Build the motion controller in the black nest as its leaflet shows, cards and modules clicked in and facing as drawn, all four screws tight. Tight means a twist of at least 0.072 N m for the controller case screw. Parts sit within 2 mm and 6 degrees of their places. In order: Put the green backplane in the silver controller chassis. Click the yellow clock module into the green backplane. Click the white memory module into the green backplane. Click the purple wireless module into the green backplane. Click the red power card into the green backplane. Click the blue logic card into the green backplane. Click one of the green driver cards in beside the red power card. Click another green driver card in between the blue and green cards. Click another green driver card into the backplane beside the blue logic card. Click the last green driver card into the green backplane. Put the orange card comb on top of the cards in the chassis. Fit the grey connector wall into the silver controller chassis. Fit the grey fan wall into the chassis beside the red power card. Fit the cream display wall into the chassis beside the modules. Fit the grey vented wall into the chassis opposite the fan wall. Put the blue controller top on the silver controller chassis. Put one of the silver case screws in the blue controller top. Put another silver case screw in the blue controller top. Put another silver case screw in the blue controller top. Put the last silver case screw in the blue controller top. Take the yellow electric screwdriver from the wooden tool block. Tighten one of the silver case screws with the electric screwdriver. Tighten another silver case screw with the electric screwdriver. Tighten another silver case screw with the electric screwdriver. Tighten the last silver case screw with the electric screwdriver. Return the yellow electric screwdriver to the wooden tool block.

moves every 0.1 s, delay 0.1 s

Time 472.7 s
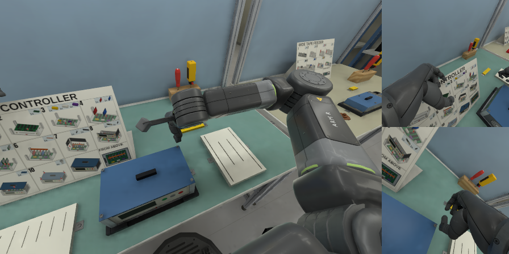C545 R488595335502600502461499592005t517532606i518562608m506543574r490540566l478539559e574548331 L378550322564577503505500400030t515485624i515422626m506456574r490460566l478462559e369541227

B550501500
B542501500
B535500500
B525500500
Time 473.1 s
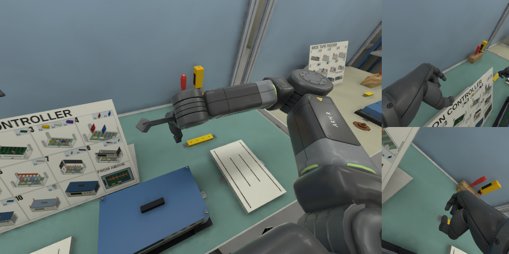C545 R489595334502600502461499592005t517532606i518562608m506543574r490540566l478539559e575547331 L378550322564576503505500400030t515485624i515422626m506456574r490460566l478462559e370541226

B514500500
hold
hold
hold
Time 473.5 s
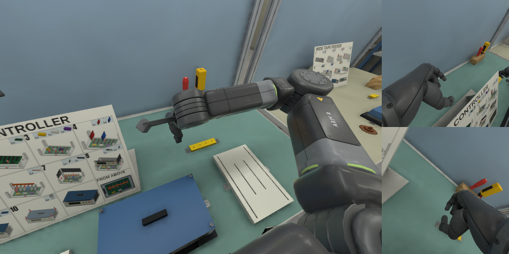C545 R489595334502600502461499592005t517532606i518562608m506543574r490540566l478539559e574547331 L378550321564577503505500400030t515485624i515422626m506456574r490460566l478462559e369541226

hold
hold
hold
hold
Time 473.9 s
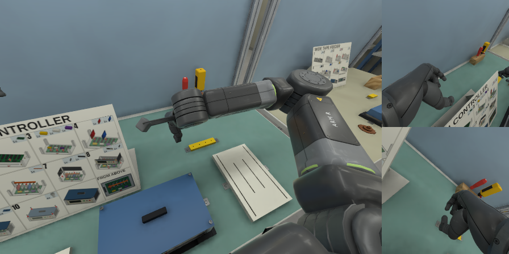C545 R488595335502600502461499592005t517532606i518562608m506543574r490540566l478539559e574548331 L378550322564577503505500400030t515485624i515422626m506456574r490460566l478462559e369541227

hold
hold
hold
hold
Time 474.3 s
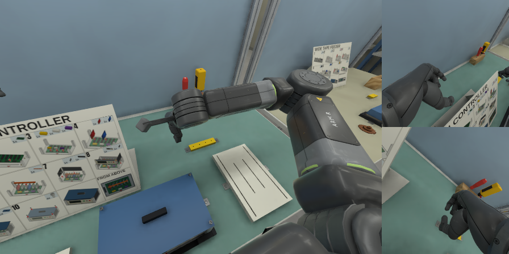C545 R488595335502600502461499592005t517532606i518562608m506543574r490540566l478539559e574548332 L378550322564577503505500400030t515485624i515422626m506456574r490460566l478462559e369541227

Rt500498503i499502504m500500502
Rt501489512i498514514m499500516
Rt501473518i500529517m499518538
Rt499463513i505534511m499551546
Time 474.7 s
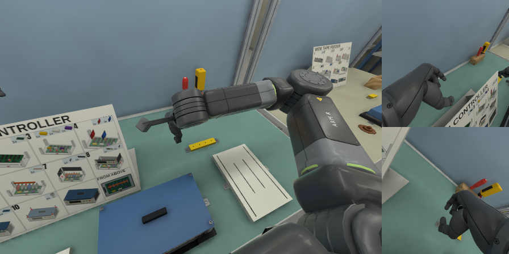C545 R488595335502600502461499592027t518520619i516578623m505545594r490540566l478539559e574548332 L378550322564577503505500400030t515485624i515422626m506456574r490460566l478462559e369541227

Rt498471505i505524503m501556533
Rt497483499i505514499m501541511
Rt498493498i503506498m501520500
hold
